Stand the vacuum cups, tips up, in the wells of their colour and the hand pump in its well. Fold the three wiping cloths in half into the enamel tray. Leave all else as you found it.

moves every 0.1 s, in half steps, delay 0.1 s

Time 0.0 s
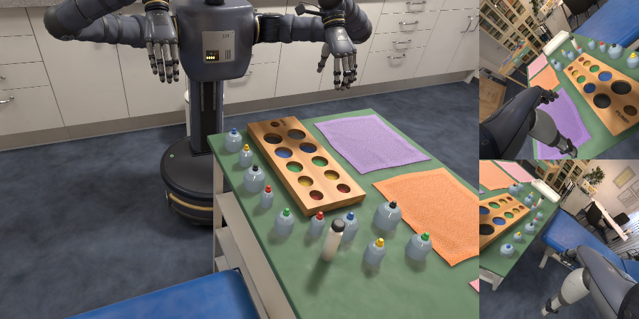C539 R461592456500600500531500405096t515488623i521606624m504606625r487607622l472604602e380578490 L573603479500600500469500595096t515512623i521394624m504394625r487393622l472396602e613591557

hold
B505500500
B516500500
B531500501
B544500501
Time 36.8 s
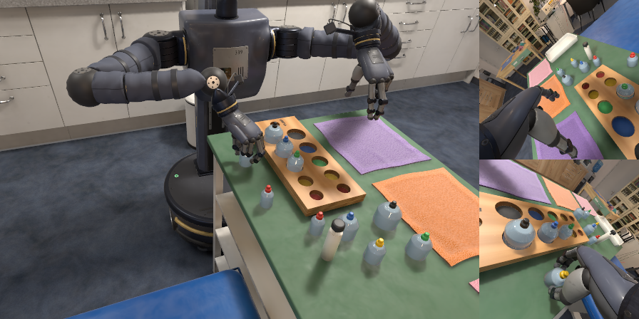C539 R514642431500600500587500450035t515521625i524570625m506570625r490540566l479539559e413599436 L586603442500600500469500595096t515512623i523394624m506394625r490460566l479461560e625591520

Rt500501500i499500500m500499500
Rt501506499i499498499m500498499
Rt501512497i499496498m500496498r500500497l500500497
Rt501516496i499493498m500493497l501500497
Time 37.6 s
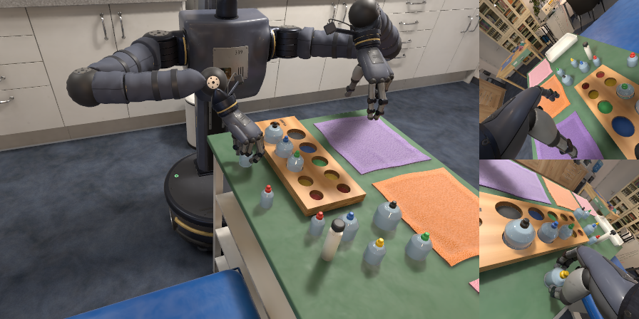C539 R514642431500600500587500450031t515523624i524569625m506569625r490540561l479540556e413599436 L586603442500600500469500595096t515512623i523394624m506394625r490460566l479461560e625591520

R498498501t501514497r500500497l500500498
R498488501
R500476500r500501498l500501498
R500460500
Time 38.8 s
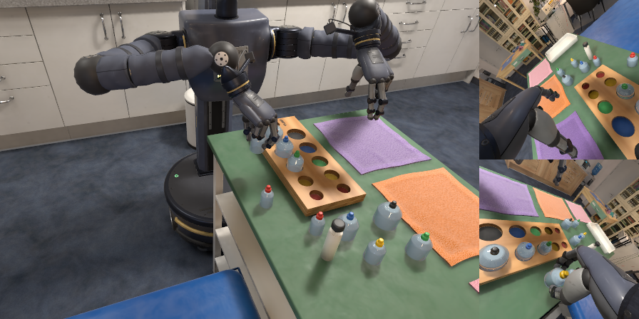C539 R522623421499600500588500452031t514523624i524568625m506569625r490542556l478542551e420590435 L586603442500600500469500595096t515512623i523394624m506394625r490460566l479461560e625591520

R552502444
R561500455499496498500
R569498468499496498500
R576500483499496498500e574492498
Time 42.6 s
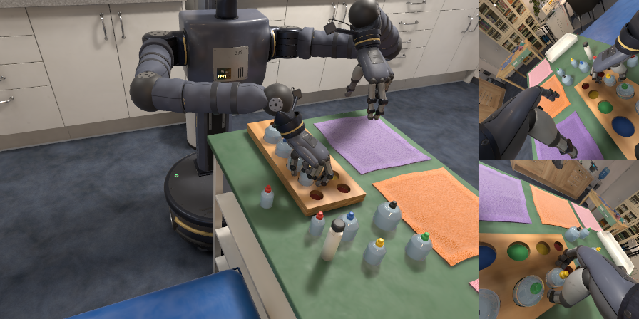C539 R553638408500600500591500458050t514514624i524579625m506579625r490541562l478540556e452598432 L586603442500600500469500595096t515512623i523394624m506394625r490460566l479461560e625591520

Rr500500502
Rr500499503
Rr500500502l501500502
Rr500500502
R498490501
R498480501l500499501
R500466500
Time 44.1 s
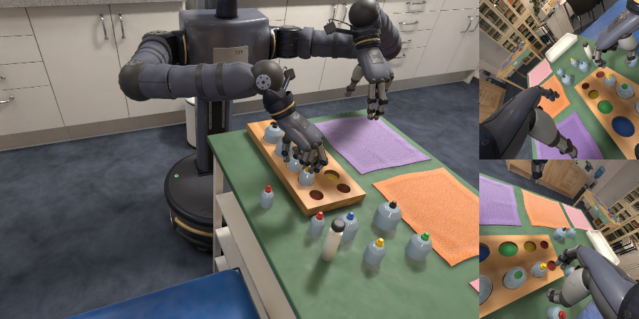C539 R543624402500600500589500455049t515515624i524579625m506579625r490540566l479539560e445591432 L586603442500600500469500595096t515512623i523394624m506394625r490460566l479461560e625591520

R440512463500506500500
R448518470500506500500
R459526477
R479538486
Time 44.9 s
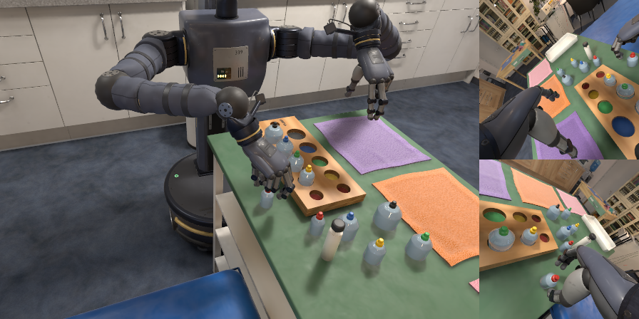C539 R527636392500600500587500450048t515515624i524578625m506578625r490540566l479539560e432598431 L586603442500600500469500595096t515512623i523394624m506394625r490460566l479461560e625591520

R500524500
R500512500
hold
hold
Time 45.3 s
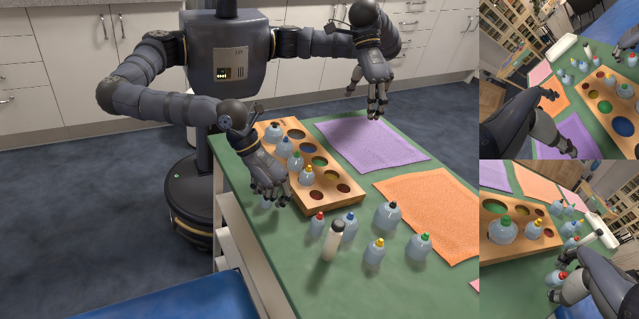C539 R527642392500600500587500450048t515515624i524578625m506578625r490540566l479539560e431602431 L586603442500600500469500595096t515512623i523394624m506394625r490460566l479461560e625591520

Rt500504500i500496500m500496500
Rt500505500i500495500m500495500
Ri500495500m500495500
Rt500504500i500495500m500495500
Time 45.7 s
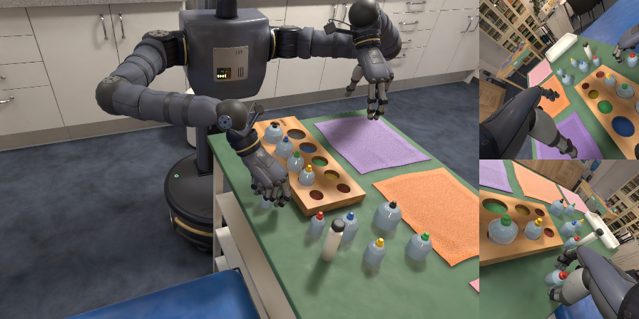C539 R527642392500600500587500450040t515519624i524575625m506574625r490540566l479539560e431602431 L586603442500600500469500595096t515512623i523394624m506394625r490460566l479461560e625591520

Rt500504500i500495500m500495500
Rt500504500i500495500m500495500
Rt500504500i500495500m500495500
Rt500504500i500495500m500495500
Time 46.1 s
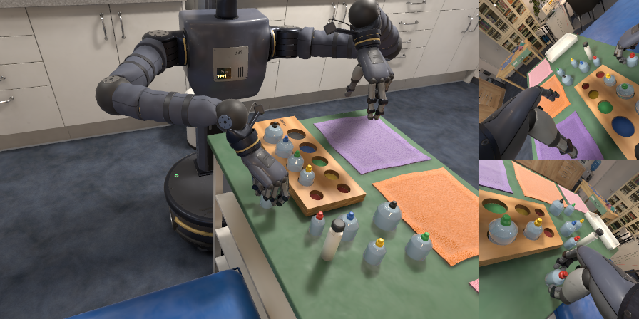C539 R527642392500600500587500450030t515523624i524568625m506568625r490540566l479539560e431602431 L586603442500600500469500595096t515512623i523394624m506394625r490460566l479461560e625591520

Rt499500500i500494500m500495500
Rt500503499i500498499m500499499
Rt501510498i499497499m500497499r500500498l500501498
Rt502516496i499496498m500496498r500500497l501500497
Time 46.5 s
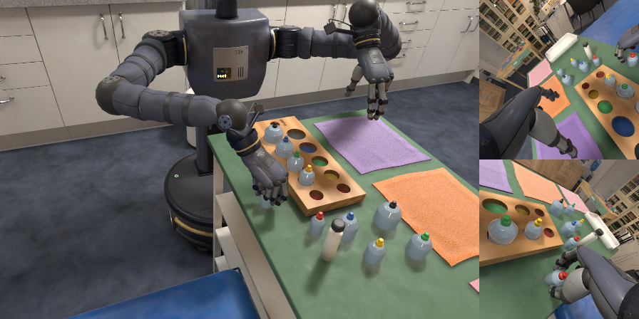C539 R527642392500600500587500450028t515523625i524565625m506566625r490540566l479539560e431601431 L586603442500600500469500595096t515512623i523394624m506394625r490460566l479461560e625591520

Rt501516496i499494498m500494497l501501497
Ri499492498m500492497r500500497l501501497
Rt501514497r500500497
Rr500500497l500500498
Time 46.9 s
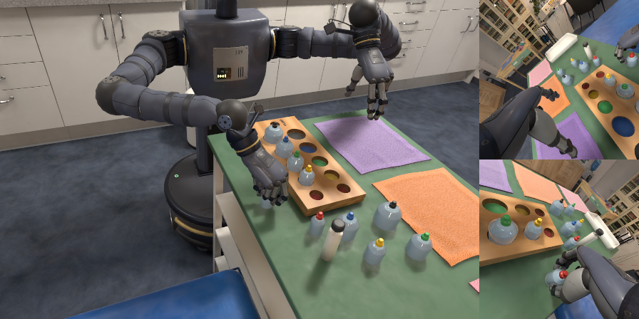C539 R527642392500600500587500450025t515526624i524566625m507566625r490540562l479540556e431602431 L586603442500600500469500595096t515512623i523394624m506394625r490460566l479461560e625591520

Rr500500497l500500498
R500498500
R500490500r500501497l500501498
R501478502
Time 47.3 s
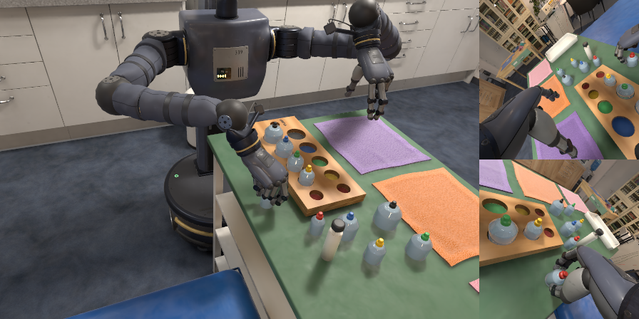C539 R527642392500600500587500450025t515525624i524565625m507566625r491540559l479540553e431602431 L586603442500600500469500595096t515512623i523394624m506394625r490460566l479461560e625591520

R501462502
R503450500r499501499l500501498
R512444499
R524446499
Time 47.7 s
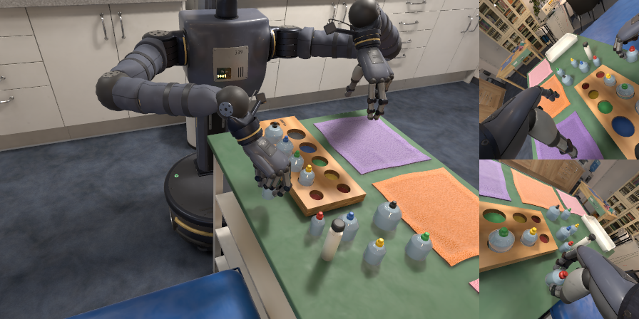C539 R528633392500600500587500450025t515525624i524565625m507566625r490542557l478542551e432598431 L586603442500600500469500595096t515512623i523394624m506394625r490460566l479461560e625591520

R548464496500496500500t502515496r500501499
R569488494498494501500e571484500
R577498498498494501500
R578500505500492500500
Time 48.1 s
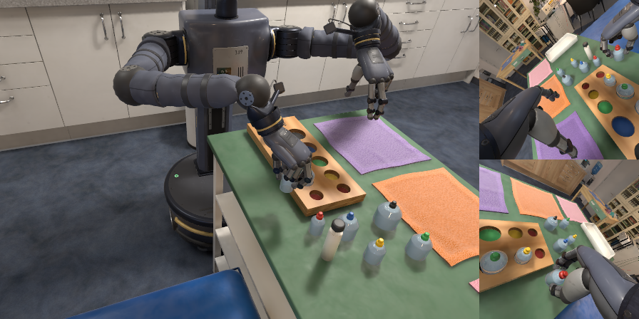C539 R539627391499600500588500453025t515525624i524565625m507566625r490542556l478542551e443594431 L586603442500600500469500595096t515512623i523394624m506394625r490460566l479461560e625591520

R574500513500492500500
R566502519499492498500
R549514517
R531526511499498498500
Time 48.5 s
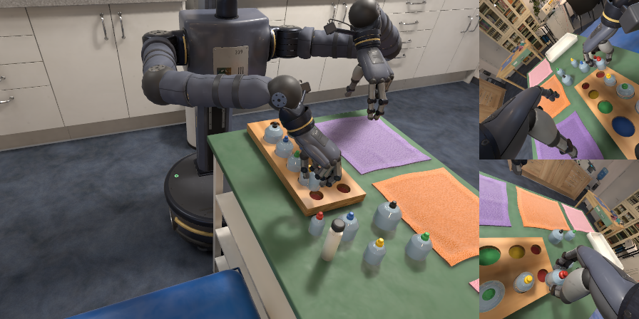C539 R555627394500600500591500459025t515525624i524565625m507566625r490543556l478542550e459594433 L586603442500600500469500595096t515512623i523394624m506394625r490460566l479461560e625591520

R514528504500498500500
R503522500
R498512501
R498504501
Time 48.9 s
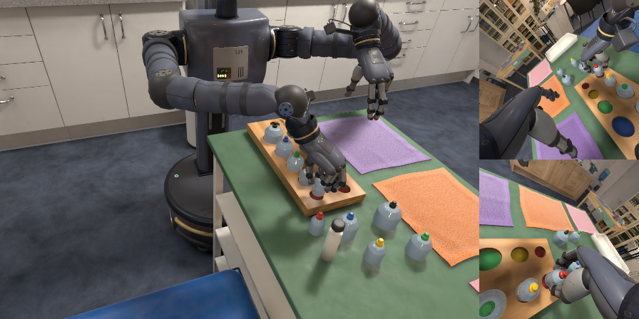C539 R558633395500600500591500459025t515525624i524565625m507566625r490543556l478542550e463597434 L586603442500600500469500595096t515512623i523394624m506394625r490460566l479461560e625591520

hold
hold
R497506500
R497512500
R497516500e494500499
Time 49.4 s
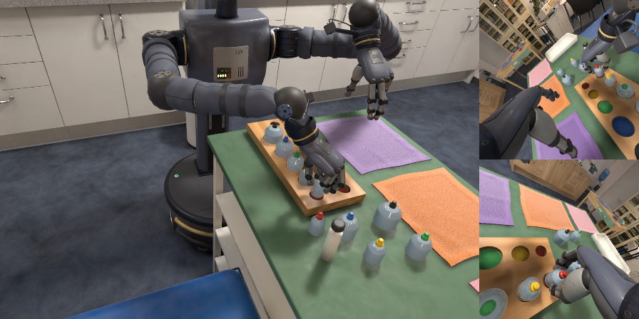C539 R557634395500600500591500459025t515525624i524565625m507566625r490543556l478542550e462597433 L586603442500600500469500595096t515512623i523394624m506394625r490460566l479461560e625591520

R498516501
R500514500
R500514500
R500510500
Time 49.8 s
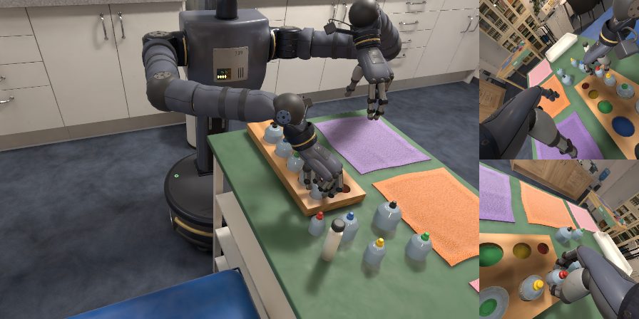C539 R557638395500600500591500459025t515525624i524565625m507566625r490543556l478542550e462598433 L586603442500600500469500595096t515512623i523394624m506394625r490460566l479461560e625592520

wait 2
Rt501508499i499496499m500496499
Rt500499500i500499500m500499500
Rt500499500i500502500m500502500
Rt500498500i500503500m500503500
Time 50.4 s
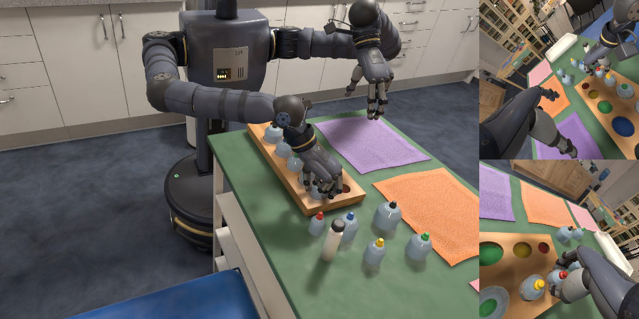C539 R557638395500600500591500459027t515524625i524566625m507566625r490543556l478542550e462599433 L586603442500600500469500595096t515512623i523394624m506394625r490460566l479461560e625592520

Rt500497500i500504500m500504500
Rt500492500i500509500m500509500r500499502l500499501
Rt500495500r500497503l500498505
Rr500498506l500499504
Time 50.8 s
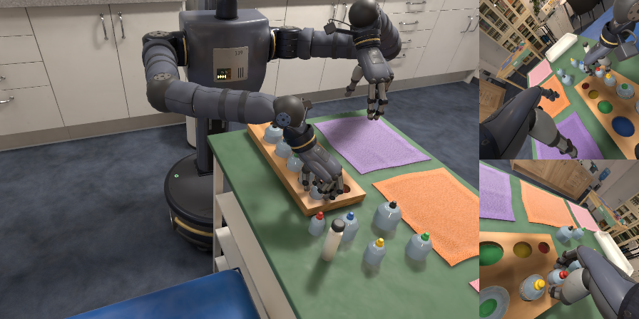C539 R557638395500600500591500459036t515520625i524571626m507571625r490542556l478542551e462599433 L586603442500600500469500595096t515512623i523394624m506394625r490460566l479461560e625592520

Rr500499504l501498504
Rr500500503l501499504
Rr500500502l501499504
Rr500500502
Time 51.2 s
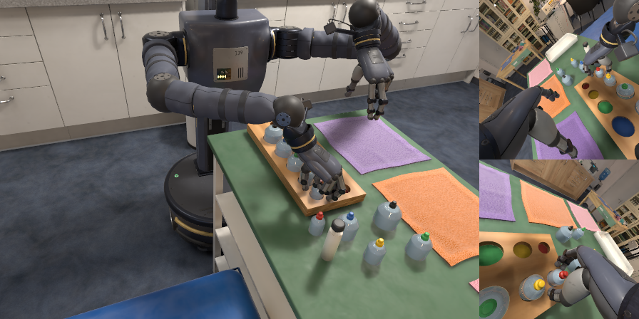C539 R557638395500600500591500459044t515517624i524576625m507576625r490540562l479539556e462599433 L586603442500600500469500595096t515512623i523394624m506394625r490460566l479461560e625592520

Rr500500502
Rr500500502l500500501
Rr500500502
R498494501
R498484501
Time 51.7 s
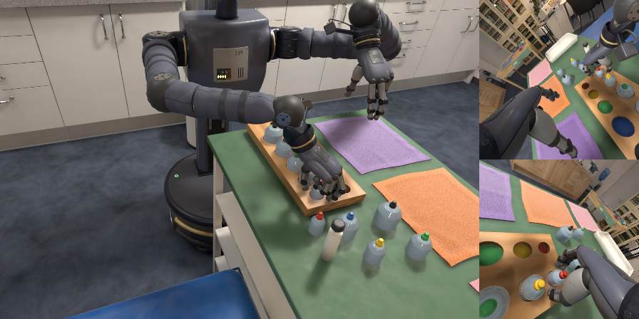C539 R557638395500600500591500459044t515517624i524576625m507576625r490540566l479539559e462599433 L586603442500600500469500595096t515512623i523394624m506394625r490460566l479461560e625592520

R500468500 Lt500498501i501501501m500502500
R500456500 L500500497
R500446500 Lt500497501i500504501
R497438500 L500500497t500499500i500501500m500502500
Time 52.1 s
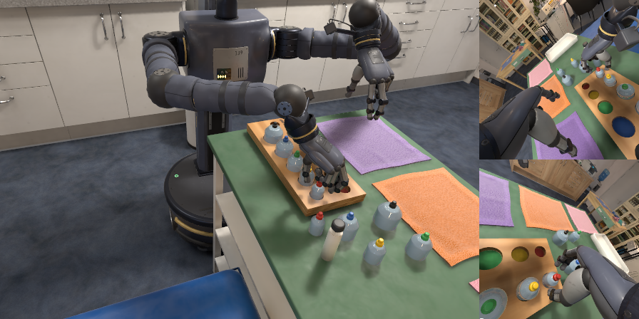C539 R557631395500600500591500459044t515517624i524576625m507576625r490540566l479539560e462596434 L586603441500600500469500595096t515510624i524397625m506395625r490460566l479461560e625592520

R485442504500502500500 L503500490500502500500t500496501m500501500
R462456507500506500500 L505504481500504500500t500490503i500499500m500504501r500499499l500500499
R439468510500510500500e433478489 L508508471500508500500t500497501i500496499m500501500r500499500l500499500
R423478512500512500500e416482490 L508510465500510500500t500490501i500501500m500505500r500500499l500500499
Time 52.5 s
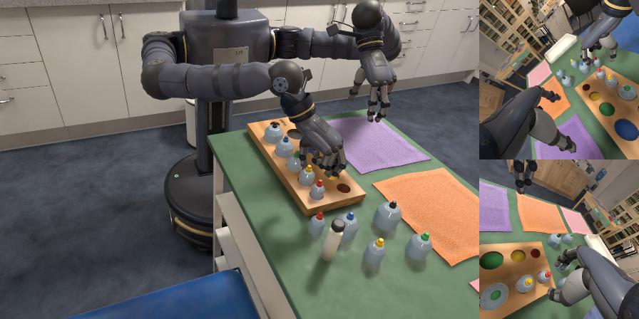C539 R552619396500600500590500457044t515517624i524576625m507576625r490540566l479539560e459590434 L587604438500600500471500596090t515504625i523401626m506398626r490460565l479461559e625592518

R417484514500512500500e411490494 L510512464500510500500t500502499i500499500m500502500r500500501l500500501
R414486514501512502500e415494498 L512512463500510500500t500495501i500502501m500505500r500501500l500501500
R416484513501512502500e417492504 L513510465499510498500t500483501i500509502m500510500r500500497l500500498
R417486514502512499500e418492509 L510512464499510498500t500503499i500501499m500501500r500500501l501500500
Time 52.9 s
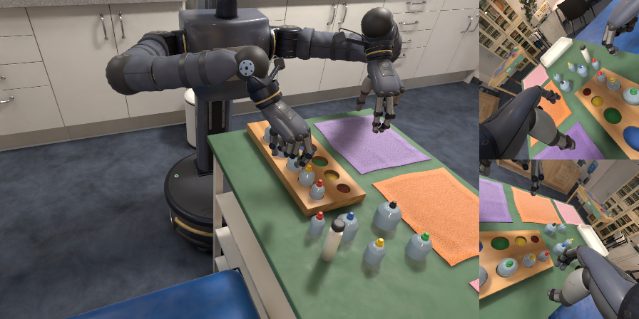C539 R533615399500600499585500448044t515517624i524576625m507576625r490540566l479539560e440587432 L590606430500600501479499598083t515500626i523401626m506403626r490460566l478461559e624593515

R417486517503512500500e419496513 L510512464498510501500t500507498i500497498m500498500r500500501
R415486518501512502500 L510510464498510501500l500500501
R418488519501512502500t500499500i500501500 L510512461500510500500t500503499i501495498m500500499
R418488521501514502500 L509514457499510498500i501495498m500501500
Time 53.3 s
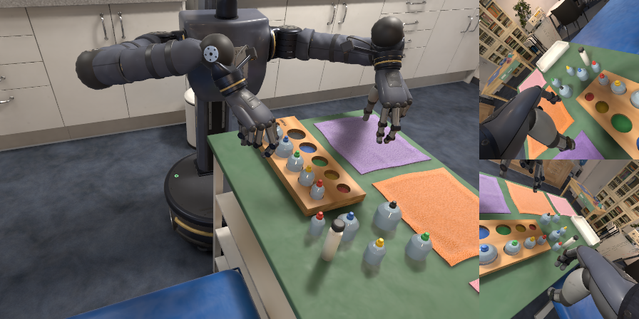C539 R515613403500600500580500440044t515517624i524576625m507576625r490540566l479539560e422586435 L592609422500600500487500599083t515502625i523405627m506403626r490460566l479461559e622595511

R418488521500514500500t500498500i500502500m500502500 L509518453499512498500t500499500i501494498m500502500
R419490523500514500500 L511520446500514500500t500489501i500497499m500506500r500500499
R419492526501514502500t500498500i500502500m500502500 L510522441500514500500t500498500i500494498m500502500r500500501
R418492529501514502500e430500540 L509524440500512500500i500502498r500500501
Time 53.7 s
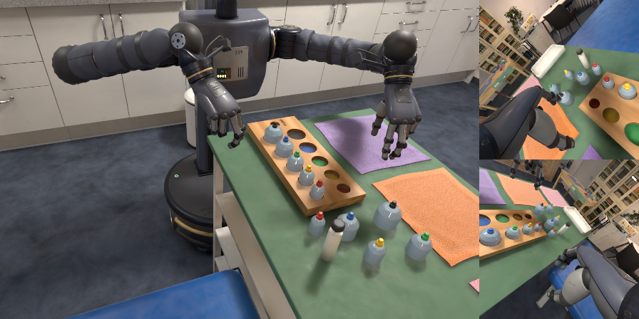C539 R496610408500600499573499432048t515516624i524578625m507578625r490540566l479539560e405587441 L594613410500600501496499600075t515497625i523405627m506408625r490460565l478461559e619596505

R419492530501514502500t500498500i499502500m499502500e432500543 L509524440497512500500t500493500i500498499m500505500r500499499
R421492532500516500500 L507524441497514500500t500501499i500495498m500501500r500499500
R422494531501516502500t500498500i500502500m500503500 L507526441500514500500t500501499i500500499
R421494529501514502500t500498500m500502500 L507526441500512500500i500502499r500500501
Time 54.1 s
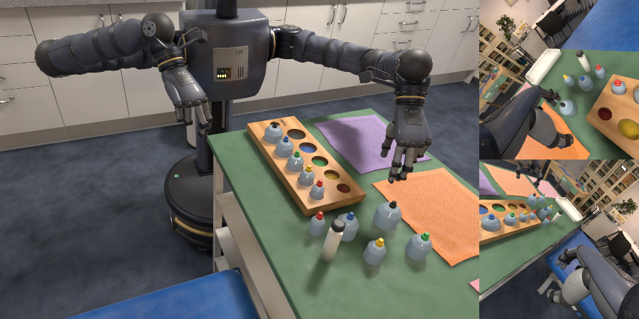C539 R478609415500600499564499423052t515514624i523580625m506580625r490540566l479539560e390588450 L596619397500600501507499600075t515495625i523402626m506410625r490459566l478461559e612598496

R427494527501512502500t500498500i500502500m500502500 L507522444497512500500t500501500i500503500m501500500
R437494524500512500500 L507518451497510500500i500504500m500501500
R450496521500510500500t500498500i500502500m500501500 L506514462499508498500t500493501i500502501m500503500r500500499
R463496514501506502500t500499500i500501500 L505510471499506498500t500486500i500505500m500506499r500500497l501500498
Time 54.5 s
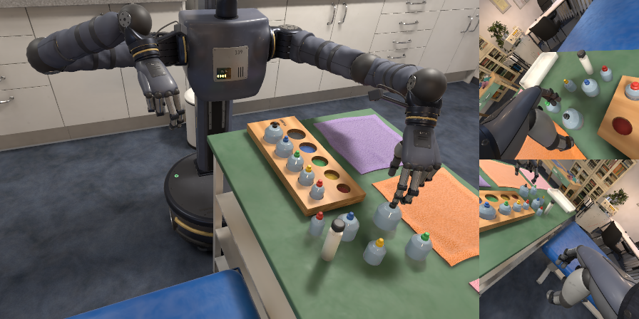C539 R463608421500600499557499417056t515512624i524582625m506582625r490540566l479539560e379591461 L597624385500600501515500599075t515498624i523407626m506409625r490459566l478461559e602598485

R476496509501504502500 L504506482t500498500i500499500m500501500r500501500l501500500
L502504493t500505499i500501499m500498500r500500501l500500501
Lt500508500
hold
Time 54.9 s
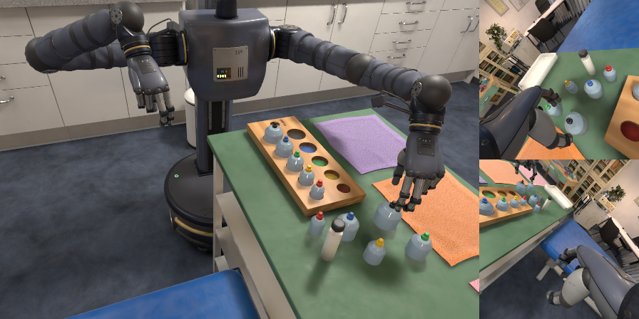C539 R459607423500600500554500416057t515511624i524583625m506583625r490540566l479539560e376592465 L598625382500600500517500598069t515494624i523409626m506411625r490460566l479461559e596597481

hold
L498510501
L500524500
R500500500 L502538499
